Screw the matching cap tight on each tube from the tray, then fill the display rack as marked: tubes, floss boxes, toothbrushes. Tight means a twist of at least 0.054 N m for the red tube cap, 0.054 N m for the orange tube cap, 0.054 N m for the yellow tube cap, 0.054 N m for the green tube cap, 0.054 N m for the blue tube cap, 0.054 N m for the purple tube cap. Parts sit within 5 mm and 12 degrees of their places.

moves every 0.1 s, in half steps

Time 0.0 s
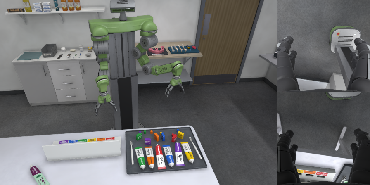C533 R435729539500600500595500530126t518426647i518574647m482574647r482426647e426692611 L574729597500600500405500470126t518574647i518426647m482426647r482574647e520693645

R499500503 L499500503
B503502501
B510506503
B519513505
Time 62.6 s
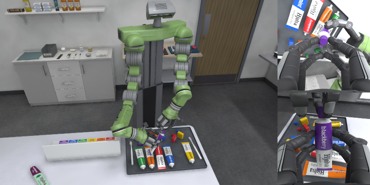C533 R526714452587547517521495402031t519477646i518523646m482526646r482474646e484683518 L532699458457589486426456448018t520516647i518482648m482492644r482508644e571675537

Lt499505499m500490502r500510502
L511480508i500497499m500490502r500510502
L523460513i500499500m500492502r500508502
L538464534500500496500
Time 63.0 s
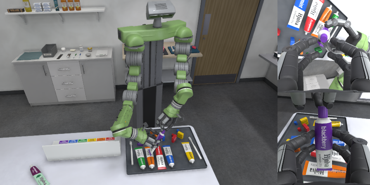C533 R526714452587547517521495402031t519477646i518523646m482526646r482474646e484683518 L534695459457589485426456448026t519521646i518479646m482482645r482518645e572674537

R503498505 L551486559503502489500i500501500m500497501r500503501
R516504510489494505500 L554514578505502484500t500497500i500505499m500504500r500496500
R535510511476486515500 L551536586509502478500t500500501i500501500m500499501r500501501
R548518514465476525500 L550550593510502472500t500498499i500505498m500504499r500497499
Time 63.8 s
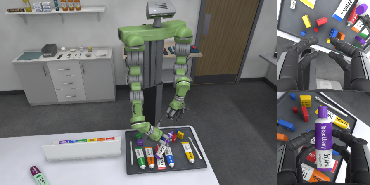C533 R541722455563576516557469424031t519477646i518523646m482526646r482474646e496688521 L556709494488599495416487448024t519520646i518480646m482480646r482520646e575680566

R551524512461448538500 L548568594510502475500e510518585
R552526514466446538500 L545564587507502483500
R553526516470444538500 L539556576
R553530516475442540500 L530540554
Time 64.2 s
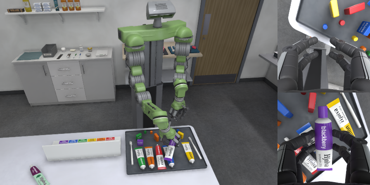C533 R551728458532594514589475462031t519477646i518523646m482526646r482474646e508688520 L566722511500600499414499448025t519520646i518480646m482479647r482520646e578687583

R553536516480442540500 L515520526
R547540512486450534500
R533544508490464525500 L498500501
R518540504496480513500
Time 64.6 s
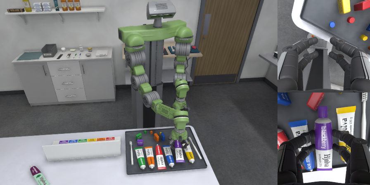C533 R560737460503599510600497499031t519477646i518523646m482526646r482474646e520689519 L568725514500600500414500448025t519520646i518480646m482479647r482520646e579689586

R505534504498492505500i500486496m500484496r500518494
R498526505t500505499i500493499m500492499r500509498
R498520505t500499500i500499500m500499500r500500501
R499510503i500501500m500501500r500499500
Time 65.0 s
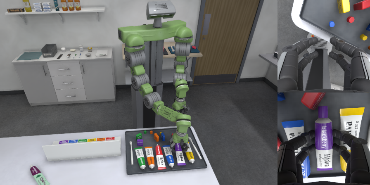C533 R561744460500600509600500503032t519476646i518524646m482527647r482474647e521691520 L567725515500600500414500448025t519520646i518480646m482479647r482520646e579689586

Rt500498500r500498500
Rt500498499i500502499m500502499r500498499
Rt500497500i500503500m500503500r500497500
Ri500503500m500503500
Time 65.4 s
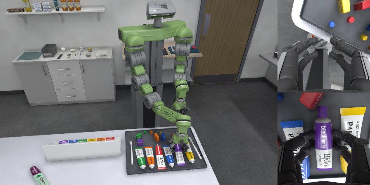C533 R561744460500600509600500502038t519472646i518527646m482529646r482470646e521691520 L568725514500600500414500448025t519520646i518480646m482479647r482520646e579689586

Rt500498500i500503500m500501500r500499500
R499500503t500498500i500503500m500501500
L498500501
Rt500498501r500499500
R498498501 L498500501
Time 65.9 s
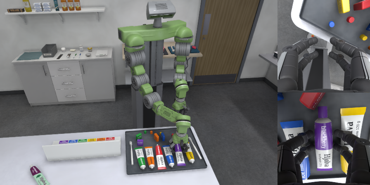C533 R561745460500600509600500502044t519470646i518530646m482531646r482470646e521691520 L567725514500600500414500448025t519520646i518480646m482479647r482520646e579689586

hold
hold
R499474503
R496448502498506501500
R480436497497536504500
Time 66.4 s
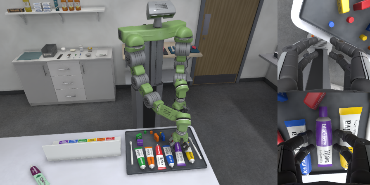C533 R560739460500600509600500501045t519469647i518530646m482531646r482469646e521689520 L567725514500600500414500448025t519520646i518480646m482479647r482520646e579689586

R461438491497568504500e484480495
R442452483496592505500
R430470478496604506500
R427488477496610506500
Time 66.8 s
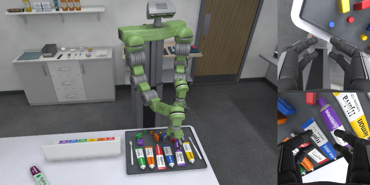C533 R549729456501600505582502442045t519469647i518530646m482531646r482469646e515685520 L567725514500600500414500448025t519520646i518480646m482479647r482520646e579689586

R432494477496610505500
R433500478495608503500e470500502
R435502479495608503500e472506503
R435504479494608501500
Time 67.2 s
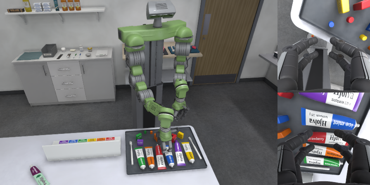C533 R535729451501600501514501401045t519469647i518530646m482531646r482469646e509685521 L567725514500600500414500448025t519520646i518480646m482479647r482520646e579689586

R435506479496608500500
R434510480495608498500
R431508479495610498500
R427510477495608496500
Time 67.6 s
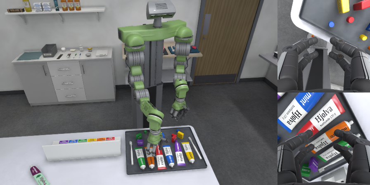C533 R520731445501600497438498422045t519469647i518530646m482531646r482469646e503684522 L567725514500600500414500448025t519520646i518480646m482479647r482520646e579689586

R424510474495604494500e470502495
R420508476495590496500e471504492
R425504476495568496500
R454500485496538497500
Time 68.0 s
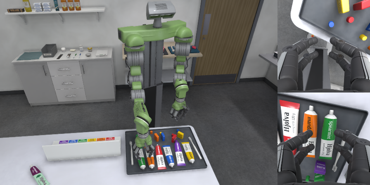C533 R503733439502600493403501477045t519469647i518530646m482531646r482469646e496684520 L567725514500600500414500448025t519520646i518480646m482479647r482520646e579689586

R485498497498512501500
hold
hold
hold
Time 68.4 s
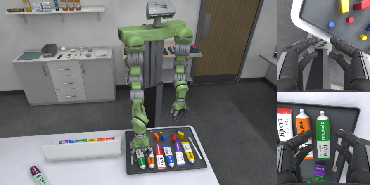C533 R501733439502600492402500482045t519469647i518530646m482531646r482469646e495684520 L567725514500600500414500448025t519520646i518480646m482479647r482520646e579689586

hold
hold
R502498504
hold
hold
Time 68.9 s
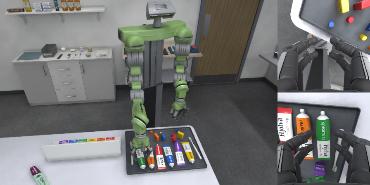C533 R502734439502600492402500482045t519469647i518530646m482531646r482469646e496684520 L567725514500600500414500448025t519520646i518480646m482479647r482520646e579689586

hold
R501518502
R498536501
R499536503
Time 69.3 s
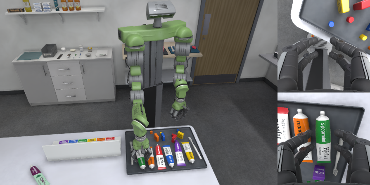C533 R501739439502600492402500482045t519469647i518530646m482531646r482469646e496685520 L567725514500600500414500448025t519520646i518480646m482479647r482520646e579689586

R499526503
R501520502
R499514503498502501500
R494506501
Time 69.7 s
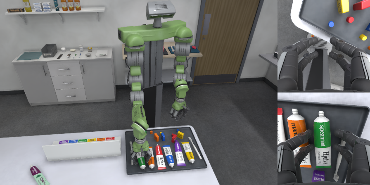C533 R501743438501600492402500482045t519469647i518530646m482531646r482469646e495687521 L567725514500600500414500448025t519520646i518480646m482479647r482520646e579689586

R489500501
R487496500
R489498501
R499500503
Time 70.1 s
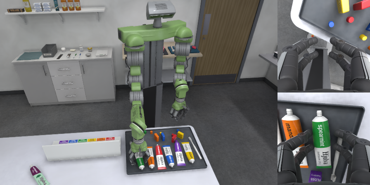C533 R498743438501600491402500482045t519469647i518530646m482531646r482469646e494687520 L567725514500600500414500448025t519520646i518480646m482479647r482520646e579689586

R509504504
R509506504
R506506504t500503500i500498500m500497500r500503500
R502504504t500505500i500496500m500495500r500505500
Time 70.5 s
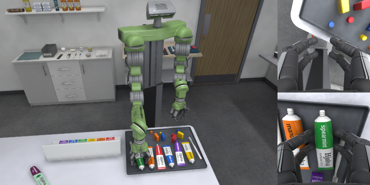C533 R500744438501600492402500482043t519470647i518530646m482530646r482470647e495688521 L567725514500600500414500448025t519520646i518480646m482479647r482520646e579689586

R501502502t500505500
Rt500505500i500496500m500495500r500505500
Rt500504500i500496501m500501500r500499500
Rt500501500i500499501m500499500r500501500
Rt500505498i500494498m500491498r500508498
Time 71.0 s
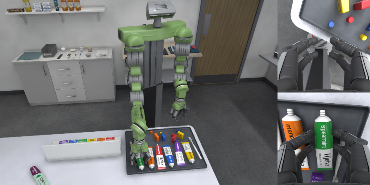C533 R500745438501600491402500482034t519475647i518525647m482528647r482473647e495688521 L567725514500600500414500448025t519520646i518480646m482479647r482520646e579689586

Rt500510497i500487496m500483496r500515496
Rt500513496i500482494m500479494r500519494
Ri500484495
Rt500512496
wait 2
R500476504m500481494
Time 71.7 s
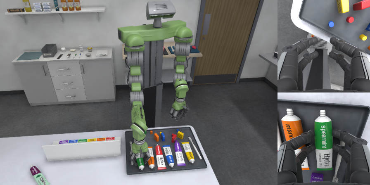C533 R500745438501600492402500482031t519476646i518524646m482526647r482474646e495688521 L567725514500600500414500448025t519520646i518480646m482479647r482520646e579689586

R500454504499496498500
R502440508494480488500
R502436513485462476500 L496500502
R500440522480448470500 L468504499500504500500
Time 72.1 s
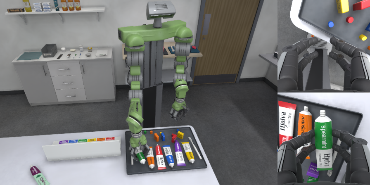C533 R500732440515598486407509464031t519476646i518524646m482526647r482474646e493686524 L566726514500600500414500449025t519520646i518480646m482479647r482520646e579689586

R501444529474442466500e472518537 L436510493499508498500e493500490
R503450532467442467500 L403518487499512498500
R506456533464444469500 L383518482501516497500
R506462533459446469500 L373518480501520497500
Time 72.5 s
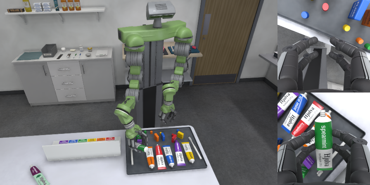C533 R502722446544586475433513427031t519476646i518524646m482526647r482474646e487690533 L545729511503600501409503458025t519520646i518480646m482479647r482520646e572688580

R507464535455448469500 L373516480500520500500
R508466538451452471500 L374516482500520500500
R510464542450454472500 L375514483500520500500
R511464544447460471500 L386512484498516501500
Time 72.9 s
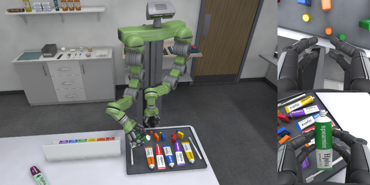C533 R504714453570564467464492407031t519476646i518524646m482526647r482474646e485695543 L517733506504600502404505471025t519520646i518480646m482479647r482520646e558686570

R510462546447466471500 L405508486498512501500
R512458545455476469500 L444504493
R513456543469486471500 L482500500
R510472529485494480500
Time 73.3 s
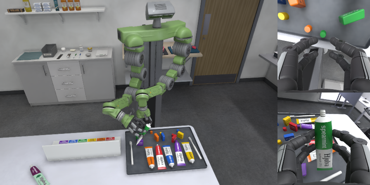C533 R507705462585538464473472408031t519476646i518524646m482526647r482474646e486699552 L507734504505600501403505475025t519520646i518480646m482479647r482520646e550683565

R506488512
R502498504499498498500
hold
hold
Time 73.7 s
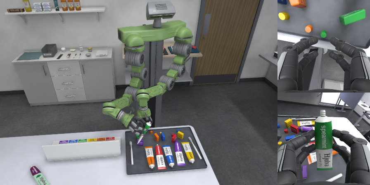C533 R507704462586536464474471408031t519476646i518524646m482526647r482474646e486699553 L507734504504600501403504475025t519520646i518480646m482479647r482520646e550683565

hold
hold
hold
L505498504
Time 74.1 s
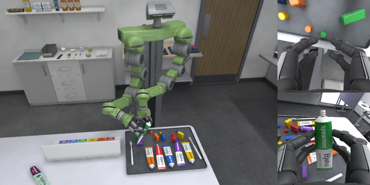C533 R507704462586536464474471408031t519476646i518524646m482526647r482474646e486699553 L507734505504600501403504475025t519520646i518480646m482479647r482520646e551684565

R504498503 L504498503
Le501516497
hold
hold
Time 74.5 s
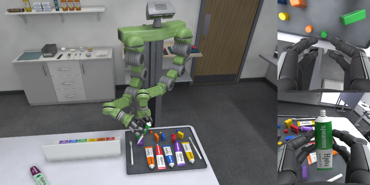C533 R507704462586536464474471408031t519476646i518524646m482526647r482474646e486699553 L508734504504600501403504475025t519520646i518480646m482479647r482520646e551685565

L502520504
L502542504499500503500
L502544504
L501534502
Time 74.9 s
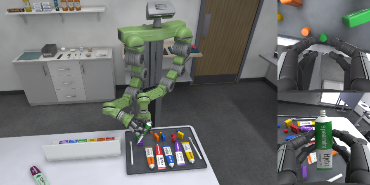C533 R507704462586536464474471408031t519476646i518524646m482526647r482474646e486699553 L508742504503600501403503475025t519520646i518480646m482479647r482520646e551688566

L501524502
L502516504t500498500i500502500m500503500r500498500
L502508504t500496500i500504500m500505500r500496500
Li500504500m500505500
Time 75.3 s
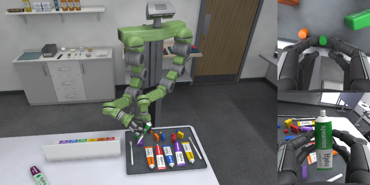C533 R507704462586536464474471408031t519476646i518524646m482526647r482474646e486699553 L508745504503600501403503475020t519518646i518482646m482482647r482518646e552689566

L501500502t500496500i500505500m500505500r500496500
Lt500496500i500505500m500504500r500496500
hold
Lt500497499i500505498m500505498r500497499
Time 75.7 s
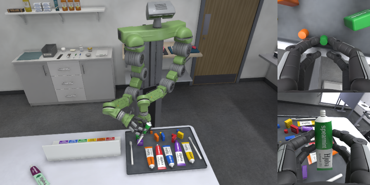C533 R507704462586536464474471408031t519476646i518524646m482526647r482474646e486699553 L508745504503600501403503475015t519515647i518484647m482487647r482514646e552689566

Lt500491496i500515494m500514494r500488495
Lt500484492i500524488m500522489r500479490
Lt500483492i500525488m500521489r500479490
Lt500482492i500526487
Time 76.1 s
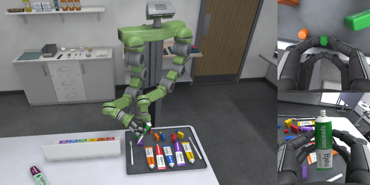C533 R507704462586536464474471408031t519476646i518524646m482526647r482474646e486699553 L508745504503600501403503475012t519514646i518486646m482496643r482507643e552689566

L500494504
L500472504500492500500
L503448501498482501500
L507442496497458511500e515490503
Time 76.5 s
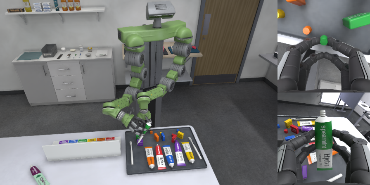C533 R507704462586536464474471408031t519476646i518524646m482526647r482474646e486699553 L508738504501600500406501465012t519514646i518486646m482496643r482506643e552687566

L514450493495436525500e533504512
Re498504496 L523460488498422535500e545512517
L528464484500414540500e549514522
L528470481507412544500e549518520
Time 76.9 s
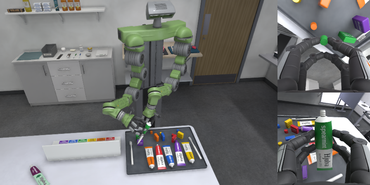C533 R507704462586536464474471408031t519476646i518524646m482526647r482474646e486700553 L512730501477597492444481419012t519514646i518486646m482496643r482506643e560690570

L528472479513410543500
L527476477521408541500
L527474477529404539500
L527476477538400530500
